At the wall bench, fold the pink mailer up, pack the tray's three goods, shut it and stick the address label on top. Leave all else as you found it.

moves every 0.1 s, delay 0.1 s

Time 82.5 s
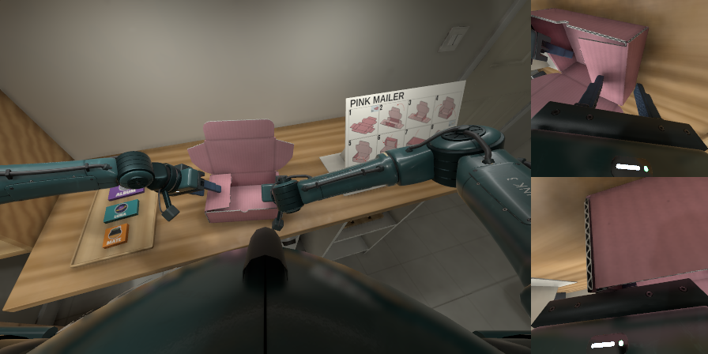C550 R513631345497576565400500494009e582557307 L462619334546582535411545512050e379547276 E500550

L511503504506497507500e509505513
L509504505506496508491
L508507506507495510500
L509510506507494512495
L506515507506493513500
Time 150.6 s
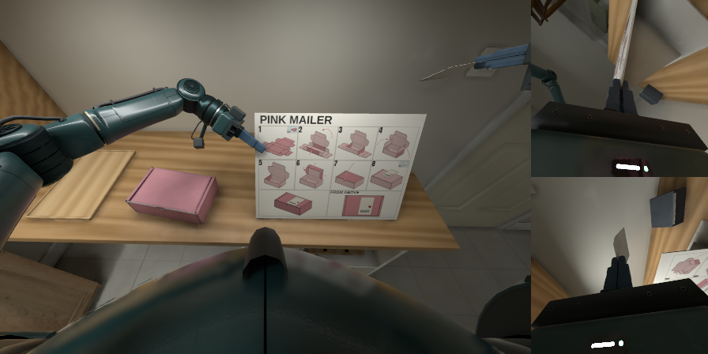C550 R610539354481550585511587451000e636536239 L503587344581550469502550587003e411553303 E500550

L535500500e522499509
L534500500e523498509
L534500500e524500508
R493501499 L530500499e522501507
R480501498500501501500 L523500500e517500505
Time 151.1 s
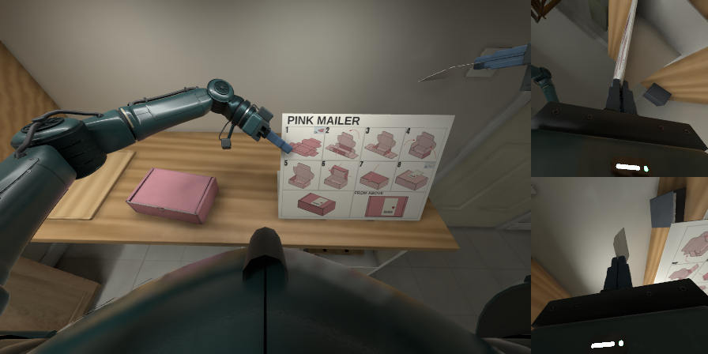C550 R610540354481550585511587451000e636536239 L520587344581550469502550587003e423554308 E500550

R469501497 L513500500501500499523
R465501496500501500500
R465501495 L501500500
R466500495500501500500
R466501496499502500500
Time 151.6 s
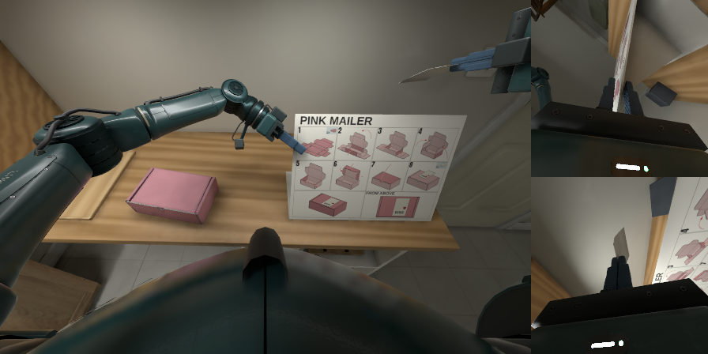C550 R596540353482550585510587451000e636534242 L527587344581550469502550587021e428554309 E500550

R466502496
R466501496500501500500 L487500501
R466501496e495485516 L463500501
R466501496500501500500e494482517 L445501498504500503500
R466500496500502500500 L441503491511500509500
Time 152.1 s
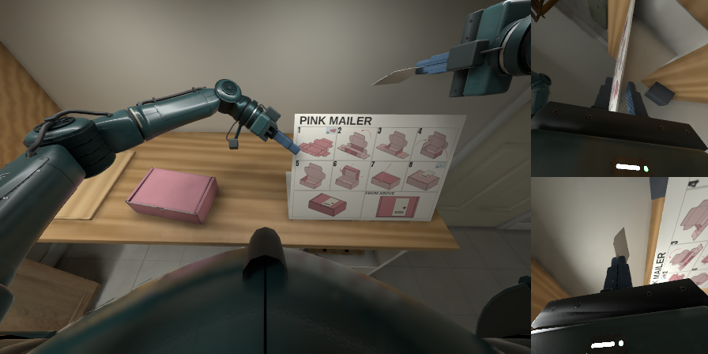C550 R578541351485550585509586451000e634528249 L520587344581550470502549587026e422554308 E500550

R466501496 L444504485518501514500e449477479
R467502496500501500500 L447504483522502516500e452471476
R466501496500501500500 L447504482523502517500e455471472
R466501495500501500500 L447504481524501518500e458473468
R466501496500501500500 L447503481524501518500e462477465
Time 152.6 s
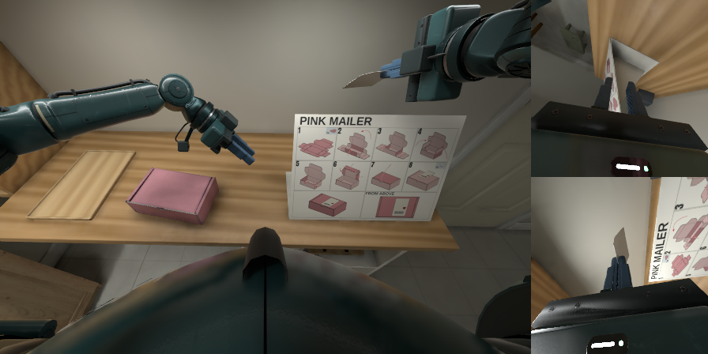C550 R560541349487550586508587451000e629519261 L491589337567574489495519598026e396543296 E500550

R466502496499501500500 L447502481524502518500
R473501497500501500500 L447501482524502518500
R487501498 L447502482524502518500
L459500486519501514500
L480500493509500508500
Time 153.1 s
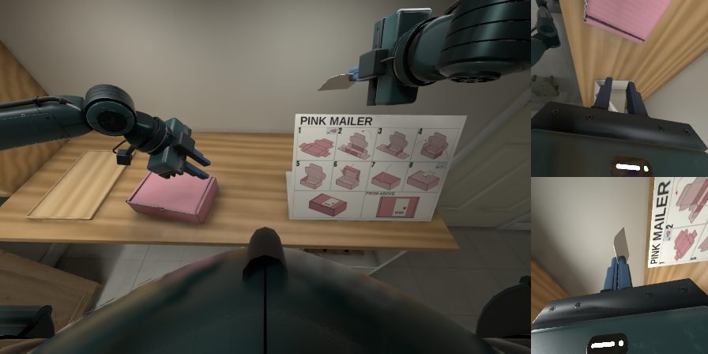C550 R546541348489550586507587450000e622512272 L463591327540588525499474596026e378535274 E500550

hold
L501501501
hold
hold
R500499500
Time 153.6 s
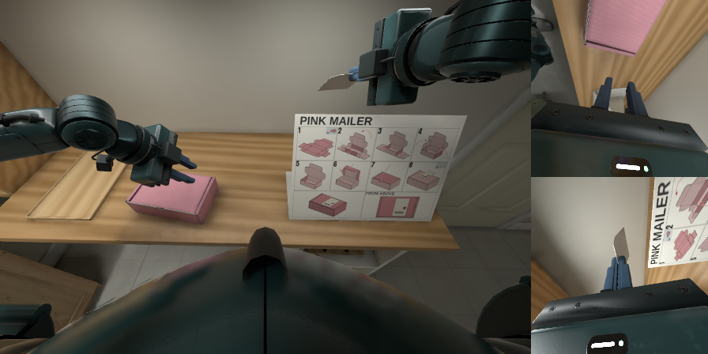C550 R546541348489550586507587451000e621512272 L458591326534588532501466594026e375535270 E500550

R499499500 L500499499
hold
hold
hold
hold
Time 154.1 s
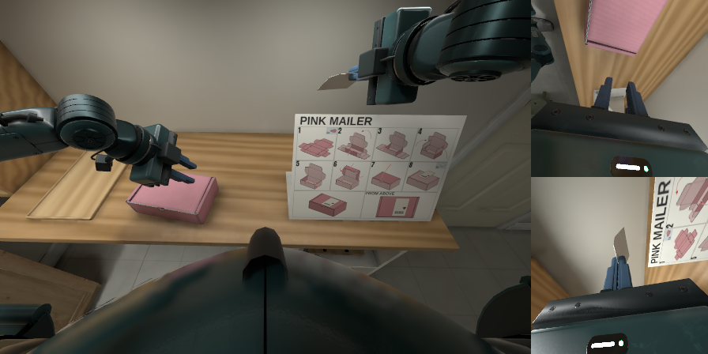C550 R546541348489550586507587451000e621511272 L458590325534589531501466594026e375535270 E500550

B500501500
B500503499
B499507498
B499511497
B498515496
B498518495
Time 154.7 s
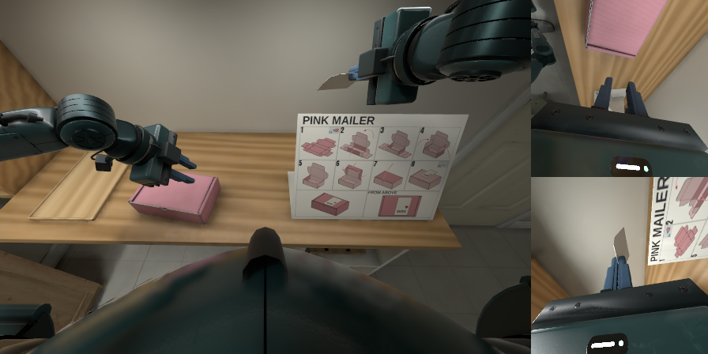C550 R546541348489550586507587451000e622511272 L458590325534589531501466594026e375535270 E500550

B498521495
B498524494
B498527493
B497529492
B497531491
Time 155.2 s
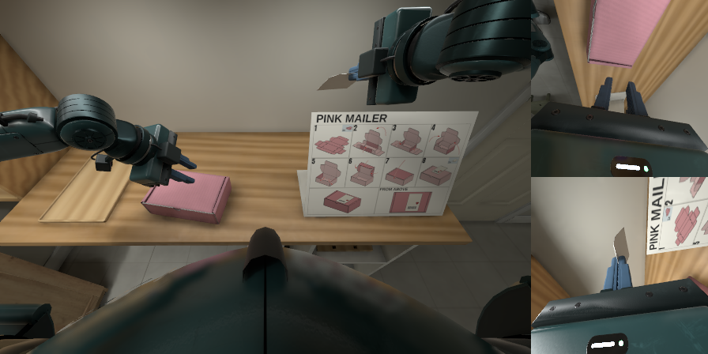C550 R546541348489550586507587451000e623511272 L458591325534589531501466594026e376535269 E500550

B497534490
B497536490
R499500500 B496538490
B496539490
B496539489
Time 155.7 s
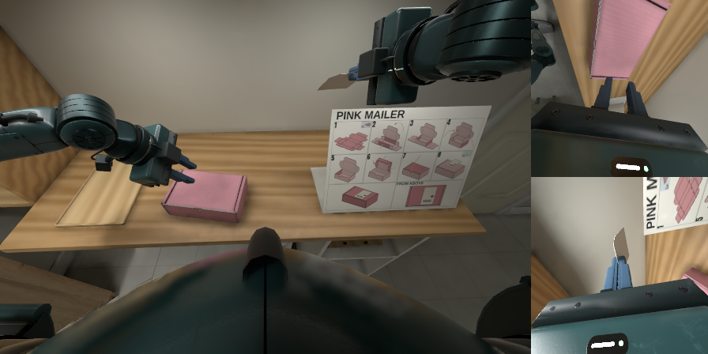C550 R546541347489550586507587451000e623511273 L458591325534589531501466594026e377535269 E500550

B497540489
B497541489
B496541489
B496539489
B496538490
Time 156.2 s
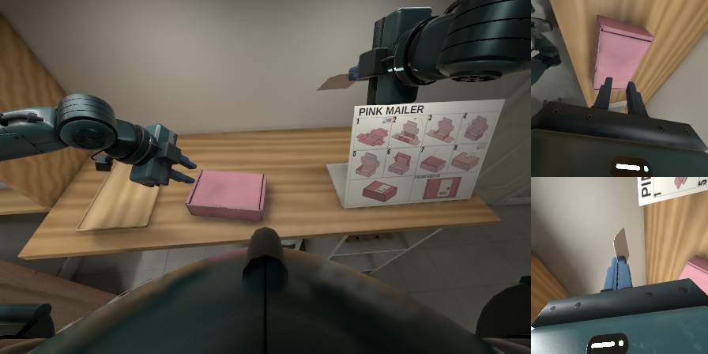C550 R546541347489550586507587451000e623511273 L458591325534589531501466594026e377535269 E500550

B497538490
B497537490
B497535490
B497532491
B497530492
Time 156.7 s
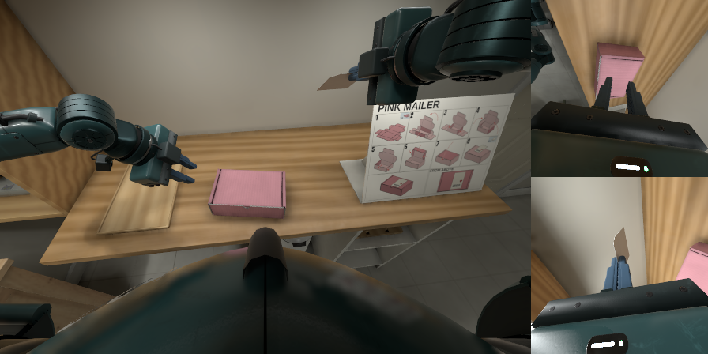C550 R546541347489550586507587451000e623511272 L458591325534589531501466594026e377535269 E500550

B497528493
B497525493
B498522494
B499518495
B499515496
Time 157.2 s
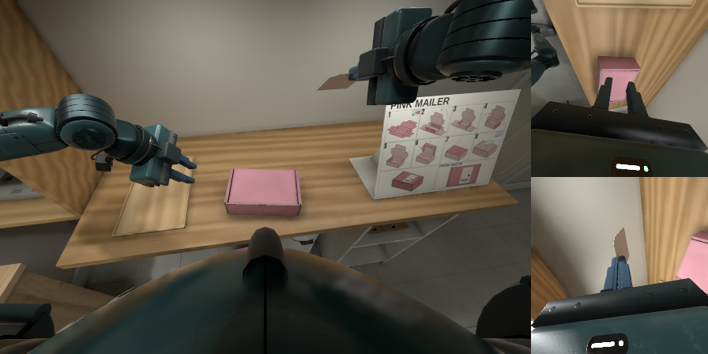C550 R546541347489550586507587451000e622511272 L458590325534588531501466594026e376535270 E500550

B499511497
B499508498
B499504499
hold
hold
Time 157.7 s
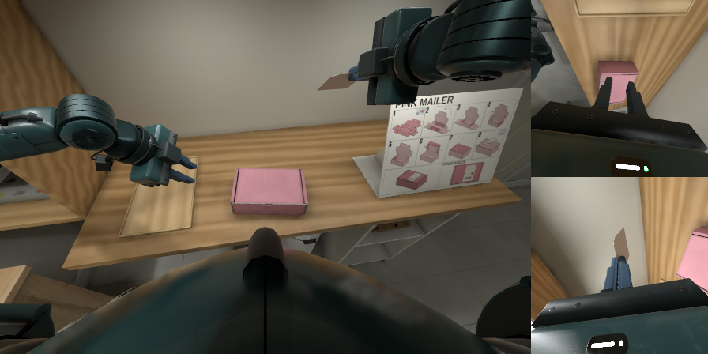C550 R546541347489550586507587451000e621511272 L458591325534589531501466594026e375535270 E500550

hold
hold
hold
R490524495498502500500
R480548489496504500500
R474560487495505500500
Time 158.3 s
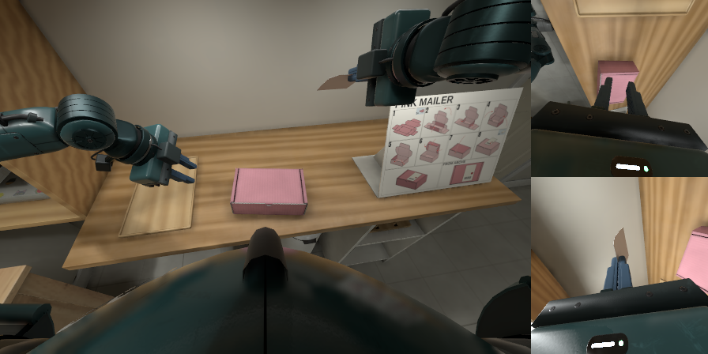C550 R544544347490551586506586450000e620512274 L458590325534589532501466594026e375535270 E500550

R474559487496505500500e468510541 L503501502499500501474
R475559486496505500500e465513541 L521507509497499504500
R476559486495505500500e461521540 L540514518494499507500
R476559487495505500500e458528538 L551518523491499509500
R475558487498504500500e455535534 L552518523491498509500
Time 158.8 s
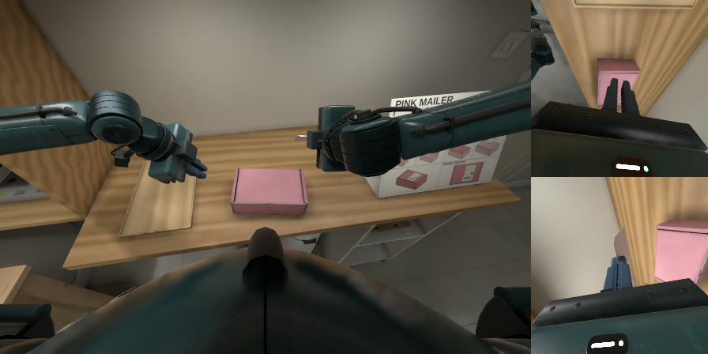C550 R531575340497557582502582443000e603519295 L466593329529592528502471596004e383534282 E500550

R473551485508503500500e447543531 L552517522492498509500
R472542484518502500500e440550527 L551517522492499509500
R473533483525501500500e436552519 L551516522492499510500
R475525483527500500500 L551516522492499510500
R484513488519500500500 L551516521492499509500
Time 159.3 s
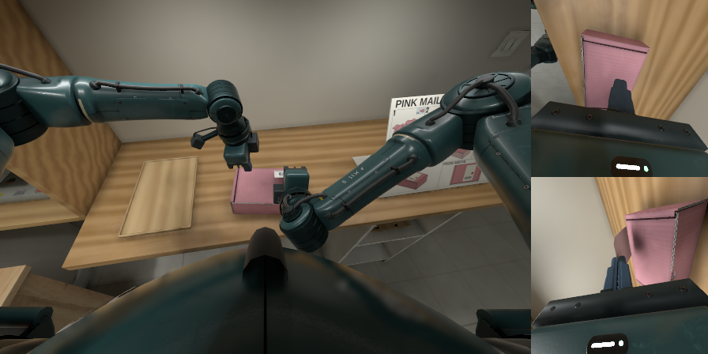C550 R517600332502540592499592460000e575542310 L493603341512599512503487599000e417535308 E500550

L548515520493498508500
L532510513495499505500
L513504505498500502500
R499500500 L500500502
hold
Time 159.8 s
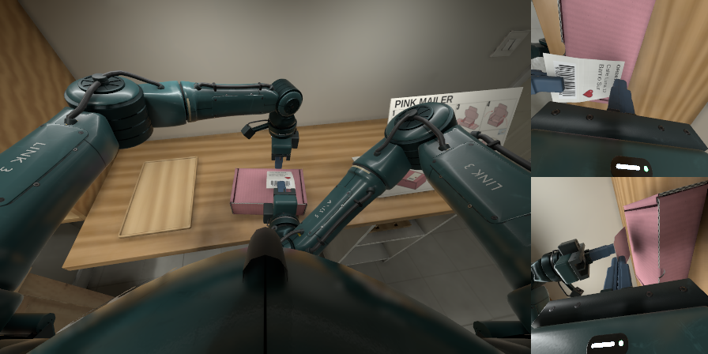C550 R513604329502524597499597476000e564550311 L512609348500600501502499600000e447540312 E500550

hold
hold
hold
R501501501 L500500501
hold
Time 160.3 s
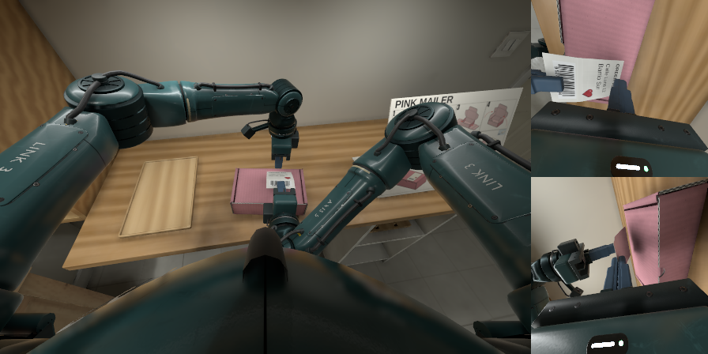C550 R513604329502524597500597476000e565550311 L512609348500600502502498600000e447540313 E500550

R501500500
hold
hold
R499508502493500500500
R498516504486500501500 L500501500
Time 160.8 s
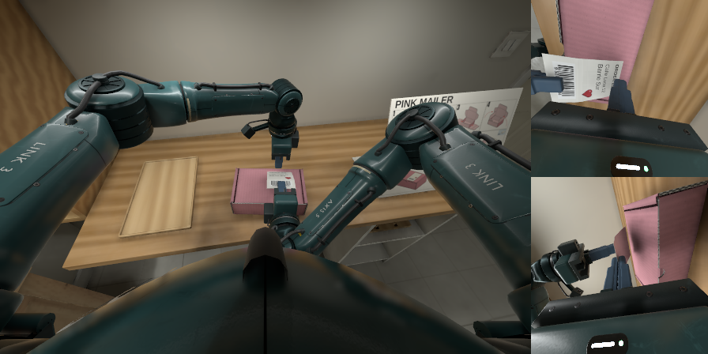C550 R513604329502524597500597476000e565550311 L512609349500600502502498600000e447540313 E500550

R498520505483500501500 L500508498
R498518504484499500500 L500516496
R499511502490499500500e506497499 L500524497
R499504501e501495501 L500526499
R500501500e498499500 L500518500
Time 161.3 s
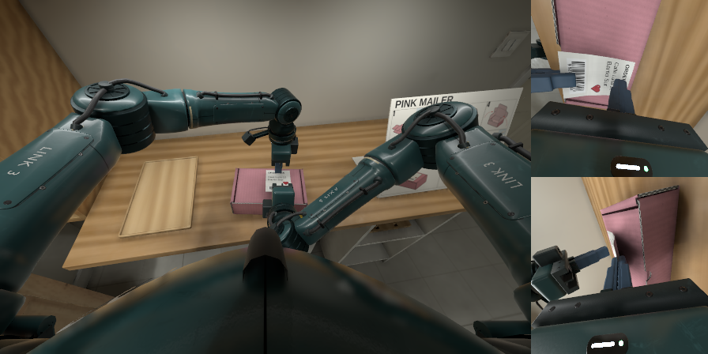C550 R512612331501547588499588453000e571549310 L512615348500600502502498600000e447543312 E500550

hold
hold
hold
R500500500500500500514
hold
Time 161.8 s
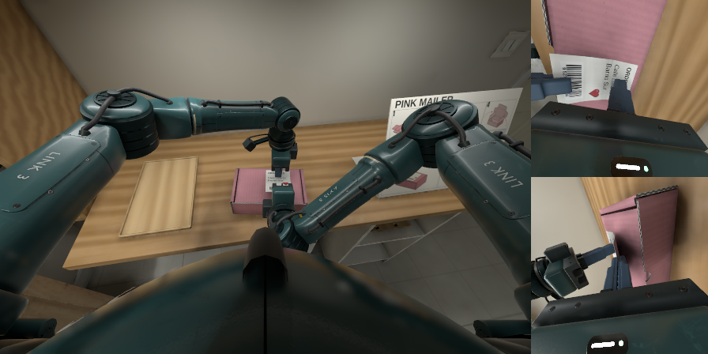C550 R512612332502547588499588453000e571549311 L512618348500600502502498600000e448545312 E500550

hold
hold
R500497493
R500492481
R512490481495499501500
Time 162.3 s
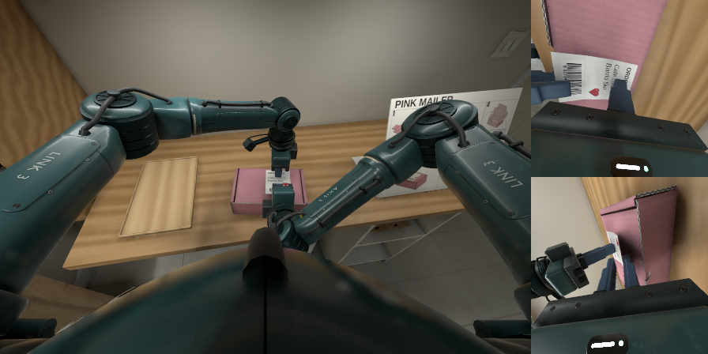C550 R512612330501547588499588453014e570549311 L512618348500600502502498600000e448545312 E500550

R534492495486496503500e554470491
R552492508479494505500e587452475 L499500500500500501528e500503500
R557491509476493506500e596448456 L499491500e498491500
R550486506476492507540 L499486489499500500500
R541479502477493509540e572467435 L499489469498500500500
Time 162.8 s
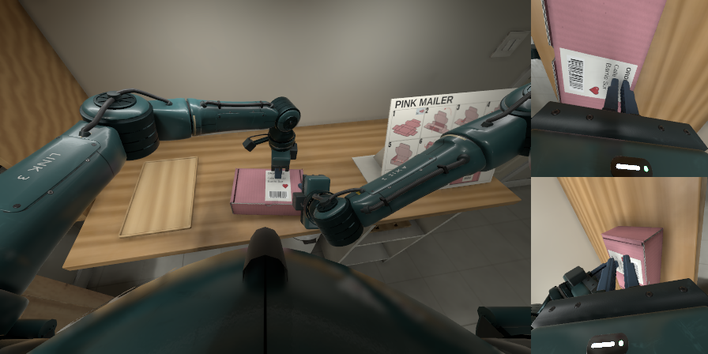C550 R530607328492568573498573432014e599534300 L512617347500600502502498600011e447545312 E500550

R534474500479494510540e556478436 L499498456496500500500
R530473500480495510532e542489443 L499508469
R528473500481495509500e530500453 L500515487
R523475500483495509500e521508465 L500518497499500500500
R513485499490496506500e510506482 L501511499
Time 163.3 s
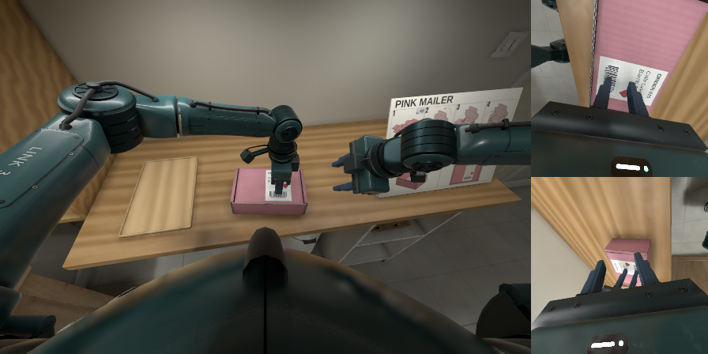C550 R549594328472587542497543410055e626524270 L512617334500600498502502600028e443543313 E500550

L500508499500500500500
L500508500504500500500
R500502500 L500507500507500500500
L500507499505500500500
L500504499
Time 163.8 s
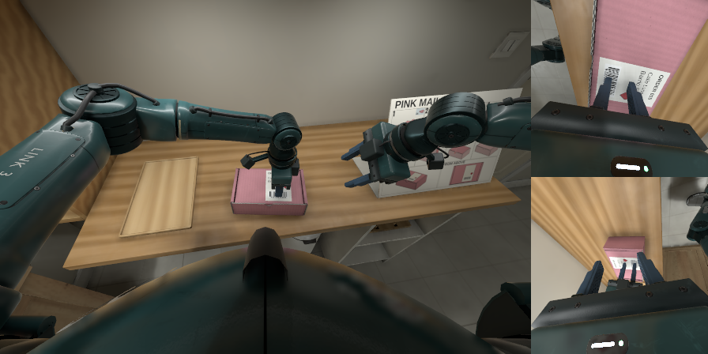C550 R552591328466588533498534406060e629526266 L512619334500600505502495600028e442543313 E500550

L500490500498500500500
L494475499497501499532
L473468498502501495500
L449472493507502491500e428479487
L437475492510502488500
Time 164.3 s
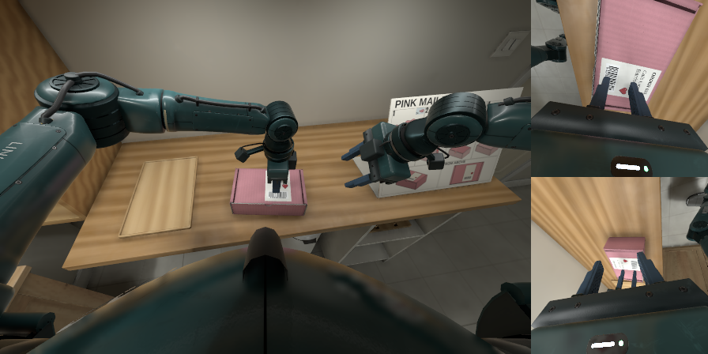C550 R552591328466588533498534406060e629526265 L507611333503600505503495600038e434539312 E500550

L437476491511502488500
L438476491511503488500
L437476491510503488500
L436476492510502488500
L442478492509502490500e444501428
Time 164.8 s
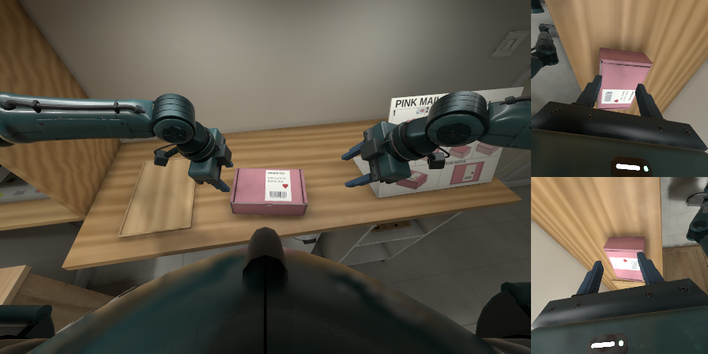C550 R552590328466588533498534406060e629526265 L474597329525594524503475597059e391534291 E500550

L465487495506501494500
L488496499
hold
hold
hold
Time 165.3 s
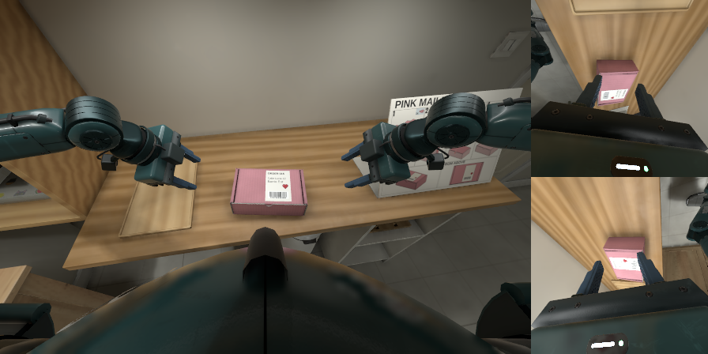C550 R552591328466588533498534406060e629526265 L459592327535588532502466594059e376535271 E500550

hold
hold
R499500500 L499500500
hold
hold
hold
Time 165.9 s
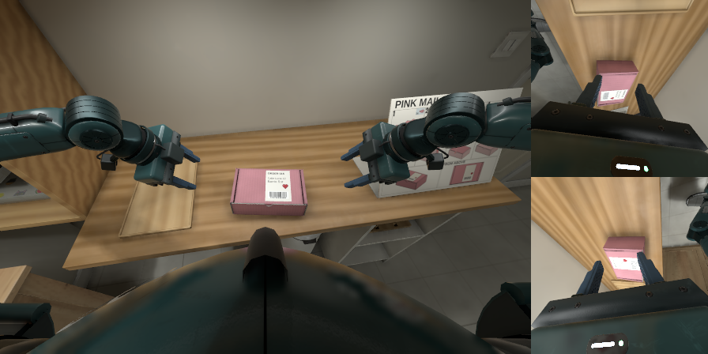C550 R552591328466588533498534406060e629526265 L459592327535588532502466594059e376535271 E500550

hold
hold
hold
hold
hold
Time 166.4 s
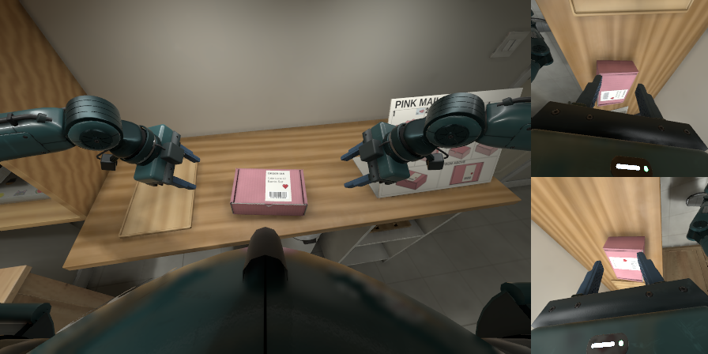C550 R552591328466588533498534406060e629526265 L459592327535588532502466594059e376535271 E500550

hold
hold
hold
hold
hold
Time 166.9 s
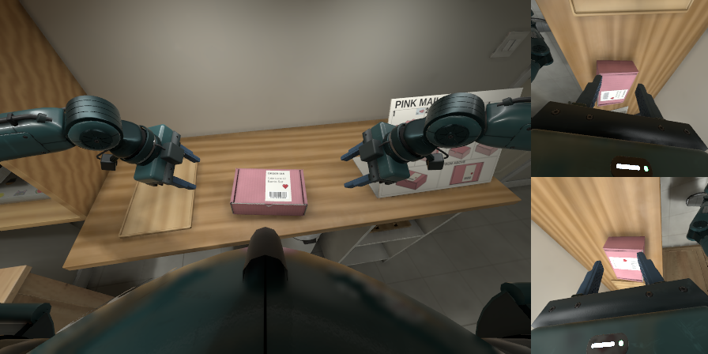C550 R552591328466588533498534406060e629526265 L459592327535588532502466594059e376535271 E500550

done
